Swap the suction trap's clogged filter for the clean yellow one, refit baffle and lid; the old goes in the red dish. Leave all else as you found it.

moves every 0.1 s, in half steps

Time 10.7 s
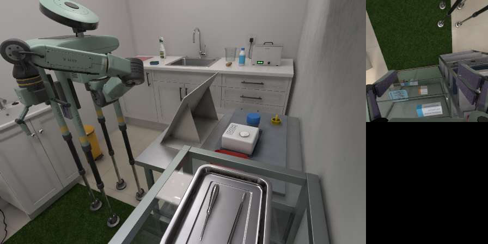C529 R377576398500600500559500581120e444548450

hold
R506502492
R511506477
R522512459
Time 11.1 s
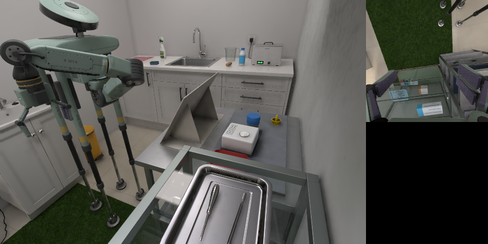C529 R379577394500600500559500581120e444548449

R531516441
R539518428
R541520421
R542520418
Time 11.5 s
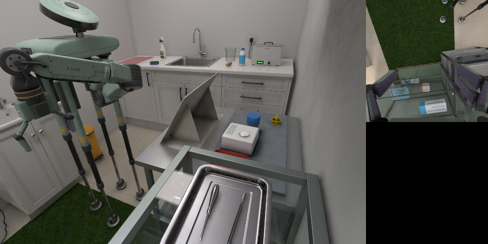C529 R388581378500600501559500581120e442552444

R545522415
R544522418
R544520418
R541518421
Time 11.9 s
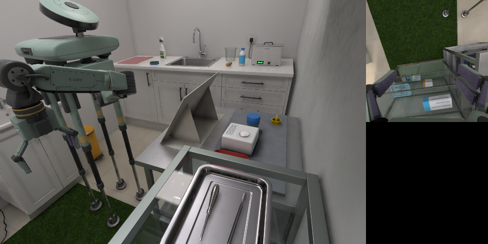C529 R398586360499600501559500581120e436556437

R537518428
R531514443
R522510459
R511506477
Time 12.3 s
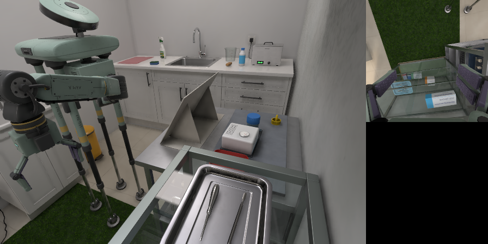C529 R404589350499600501559500581120e428558431

hold
hold
hold
hold
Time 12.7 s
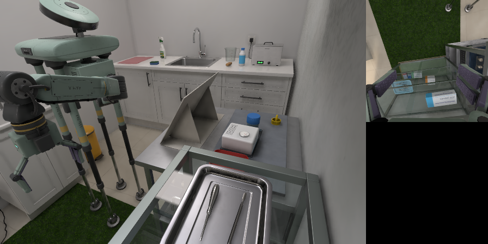C529 R405589349500600500559500581120e428558431

Re498482505
Re494466513
Re492462513
R500498500e489462512
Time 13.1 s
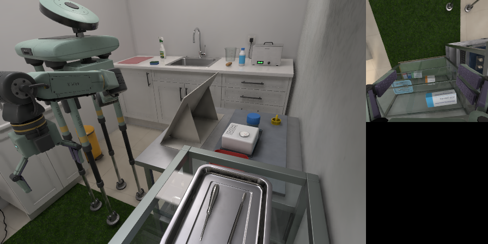C529 R405589349500600500558500581120e427553433

Re486462513
Re485466511
Re486474509
hold
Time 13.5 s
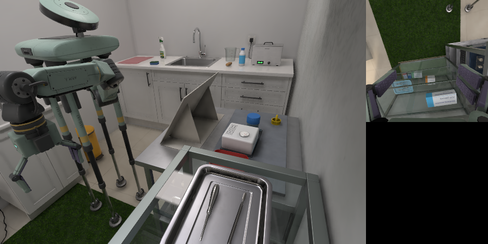C529 R404589349500600500559500581120e423545436

hold
hold
B501501501
B506506502
B512512504
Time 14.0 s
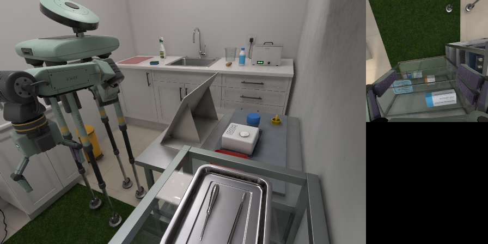C529 R405589349500600500558500581120e425545436

B519518507
R504500501 B524524509
B529529511
B534533512
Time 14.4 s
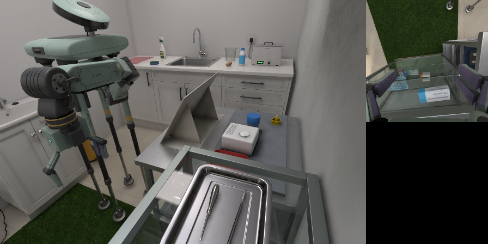C529 R425589354500600500556500583120e442545441

B537536513
B540539515
B540540516
B542542516
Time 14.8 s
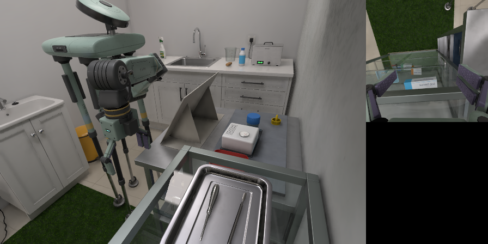C529 R457589361500600500552500585120e469545449

B541541515
B539539514
B537536514
B534533513
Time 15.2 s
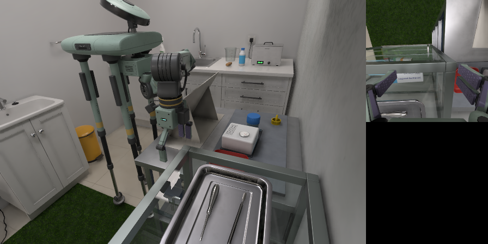C529 R490589371500600500549500587120e498545460

B530529511
B525525509
B520520507
B514514506
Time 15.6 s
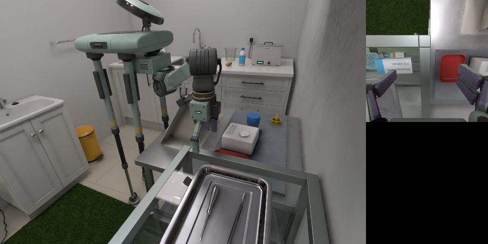C529 R511589378500600500546500589120e516545467

B508507503
hold
hold
hold
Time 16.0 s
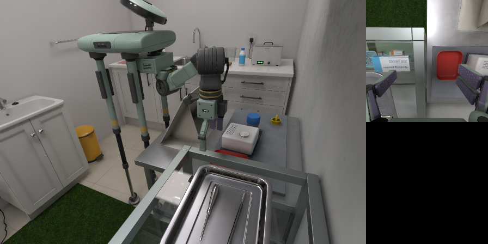C529 R514589379500600500545500589120e519545468

hold
hold
R514502510500500500464e518504509
R532504523500498500500e538510522
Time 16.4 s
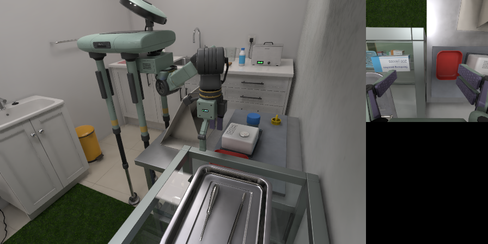C529 R515589380500600500546500589120e520545469

R556508539e559520534
R570510551500496500500e571528544
R579510559e569520557
R580510563502496502500
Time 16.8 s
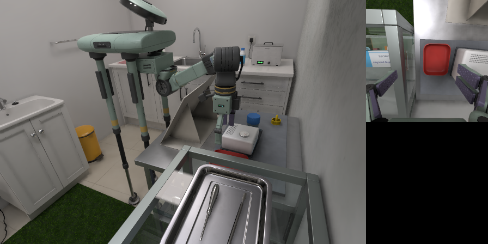C529 R527590389500600499543501590118e534550479

R581510567502494502500
R579510569502494500500
R576510572500496500500
R574510576500496500500e545510573
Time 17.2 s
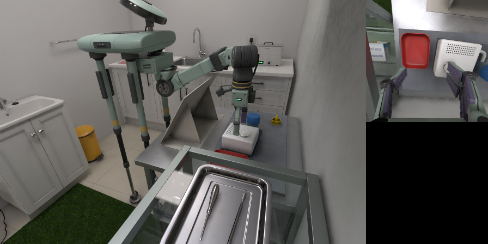C529 R546593407500600499540501592084e545550496

R570510577502494500500e543522570
R566510578502494502500
R567512580502496502500
R565510580502496500500
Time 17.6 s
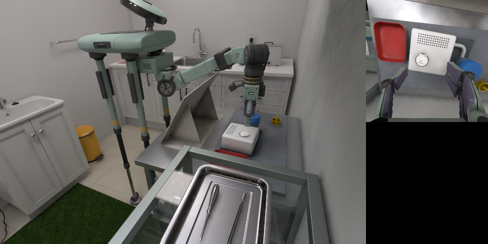C529 R561595425500600500536500593084e553553513

R565510580500494500500
R567510580500494500500
R562508574502496500500
R555508568502496500500
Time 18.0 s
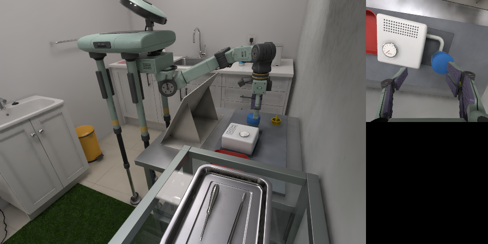C529 R575597442500600499533501594084e555555529

R544506551
R528504534
R513502516
hold
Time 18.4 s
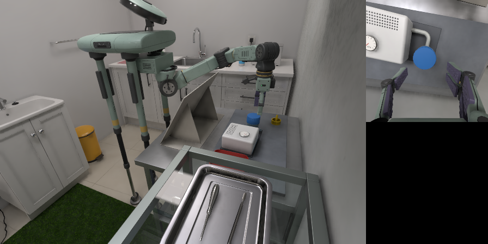C529 R581598450500600500532500595084e556556535

hold
R500500500500498500500
hold
hold
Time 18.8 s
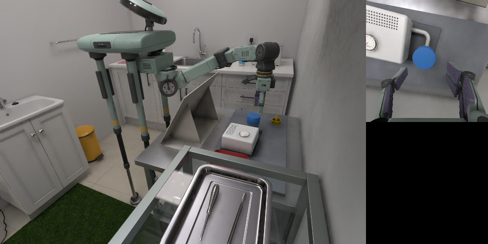C529 R581598451500600500531500595084e556556535

hold
hold
R500500498
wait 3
R488512500
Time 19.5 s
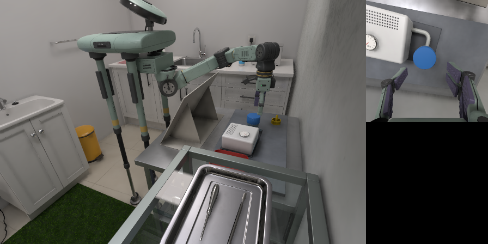C529 R581598450500600500531500595084e556556535

R476526500
R474542501
R480550500500500500488
R490546500
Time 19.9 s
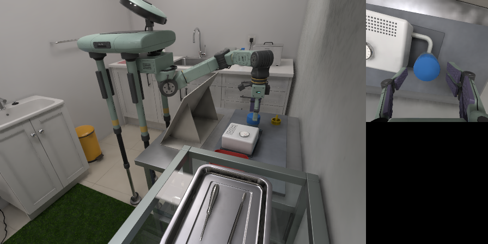C529 R576607450500600500531500595084e557559538

R496534501
R498518500
hold
hold
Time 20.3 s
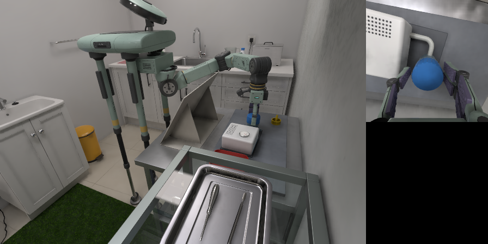C529 R576611450500600500531500595072e557562538

R502500500500500500460
R500500500500500500460
R500500500500500500460
R500500500500500500460
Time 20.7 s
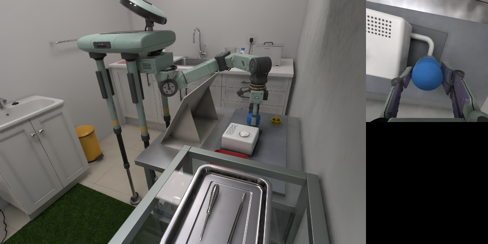C529 R576611450500600500531500595061e557562538

R500500498500500500460
R500500498500500500490
R500500498500500500490
R500500498500500500490
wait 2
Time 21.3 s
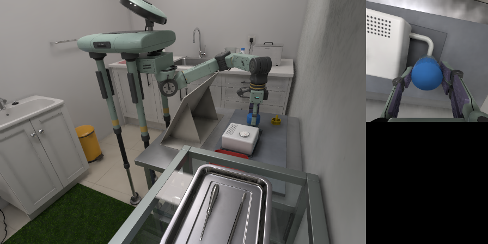C529 R576611450500600500531500595058e557562538

hold
hold
R500500498500460500500e494484501
R500500498500420500500
R500500498500402500500
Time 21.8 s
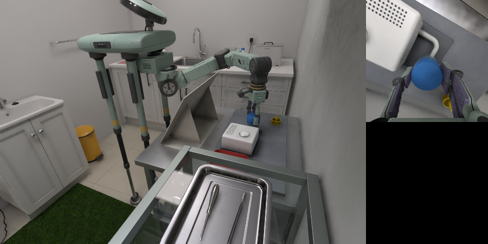C529 R576611450500600500493500600058e557559538

R500500498500402500500e500500500
R500500498500406500500
R500500498500404500500
R500500498500404500500e502506500
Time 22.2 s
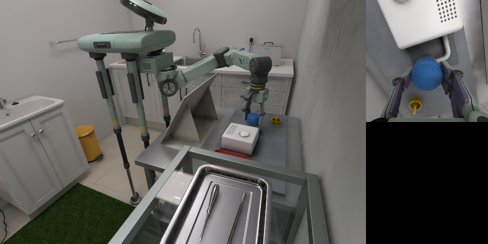C529 R576611450500600500434500575058e556557538

R500500498500406500500
R500500498500404500500e498494500
R500500498500402500500e502506500
R500500498500406500500e502508500
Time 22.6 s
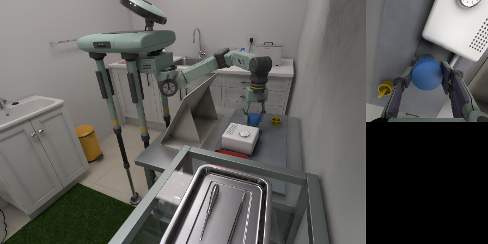C529 R576611450500600500400500503058e556558538

R500500498500410500500
R500500498500444500500
R500500498500482500500
hold
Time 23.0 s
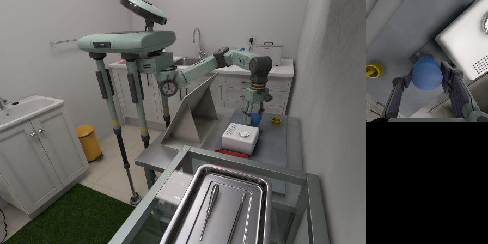C529 R576611450500600500405500470058e556557538

hold
R500500498500458500500e506514499
R500500498500414500500e504508499
R500500498500400500500e500498500
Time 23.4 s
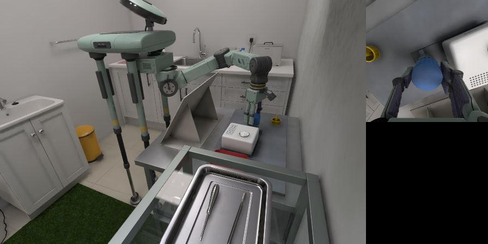C529 R576611450500600500419500441058e556558538

R500500498500398500500e502506500
R500500498500400500500
R500500498500398500500e498492498
R500500498500398500500e504506497
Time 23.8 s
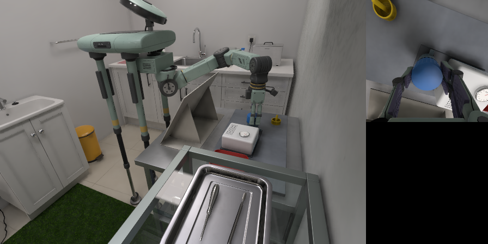C529 R576611450500600500493500400058e556557538

R500500498500396500500
R500500498502398500500e501504496
R500500498502400500500e504510497
R500500498500400500500
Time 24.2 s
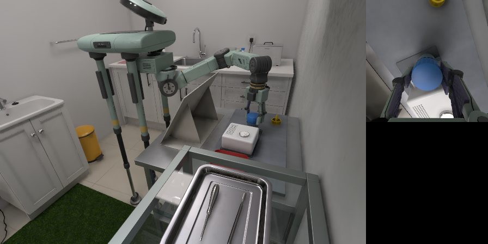C529 R576611450500600500557500418058e556558538

R500500498500398500500
R500500498500396500500
R500500498500404500500
R500500498500442500500
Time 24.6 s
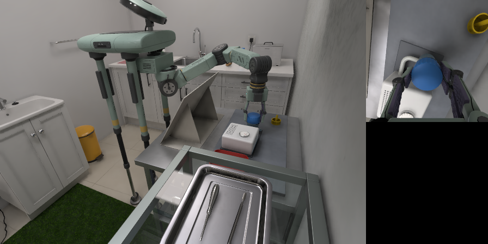C529 R576611450500600500599500486058e554552538

hold
hold
hold
R500500498500500500512
hold
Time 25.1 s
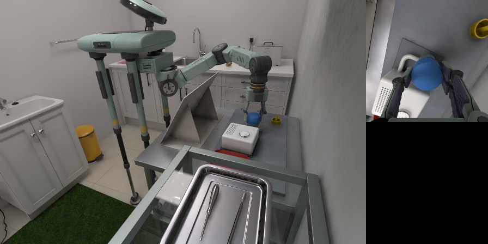C529 R576611450500600500599500489058e553552538

hold
hold
hold
hold
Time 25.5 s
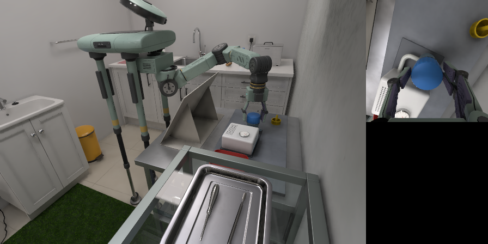C529 R576611450500600500599500489070e553552538

R500500500500526500500
R500500500500570500500
R500502500500600502500e514534502
R500502500500608500500
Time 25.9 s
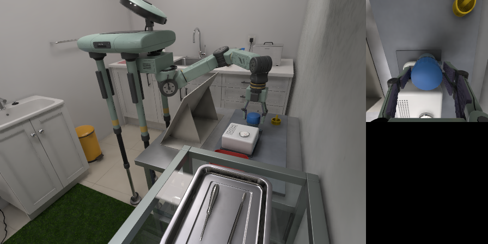C529 R576611450500600500579500438070e555556538

R500500500500608500500
R500500500500610500500
R500500500500610500500
R500500500500608500500
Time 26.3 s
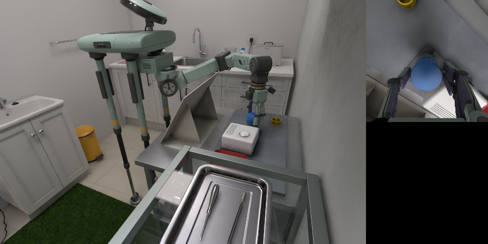C529 R576611450500600500518500402070e557561538

R500500500500610500500
R500500500500610498500
R500502500500608500500e508526497
R500500500500608500500
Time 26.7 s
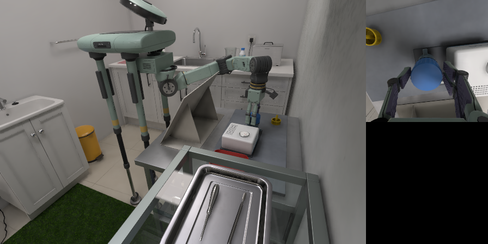C529 R576611450500600500431500428070e559567537

R500500500500608500500e502508500
R500500500500608500500e498492500
R500500500500610500500
R500500500500610500500
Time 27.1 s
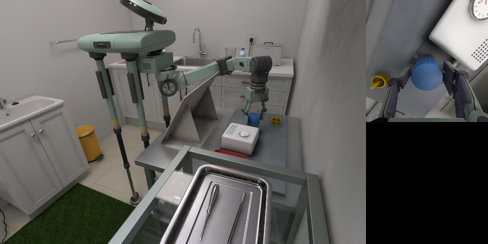C529 R576611450500600500400500492070e559568537

R500500500500608500500e498496500
R500500500500608500500e496488503
R500500500500610500500
R500500500500610500500
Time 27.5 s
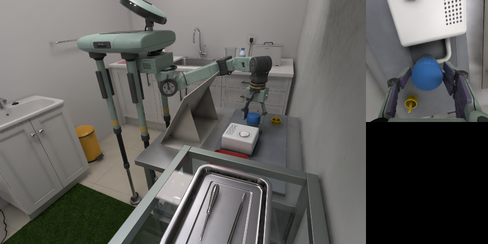C529 R576611450500600500434500575070e559568537

R500500500500586500500e500500500
R498500500500542500500
R500500500
hold
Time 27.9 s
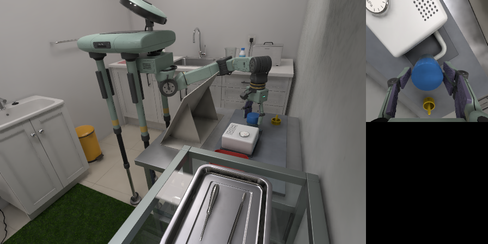C529 R576611450500600500459500591070e559568537

R500500500500498500460
R498500500500498500460
R500500500500500500460
R500500500500500500460
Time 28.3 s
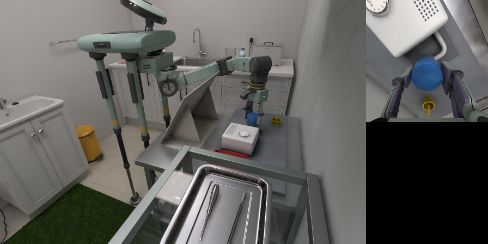C529 R576611450500600500458500591058e559568537

R500500500500500500490
R500500500500500500490
R500500500500500500490
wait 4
R502500500500454500500
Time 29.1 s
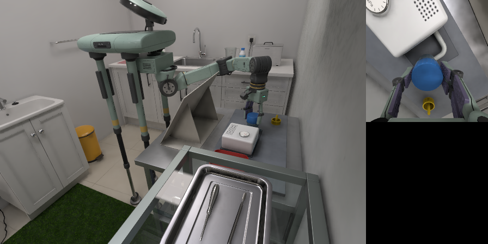C529 R576611450500600500458500591058e559568537

R502500500500408500500
R500500500500392500500
R500500500500392500500
R500500500500392500500
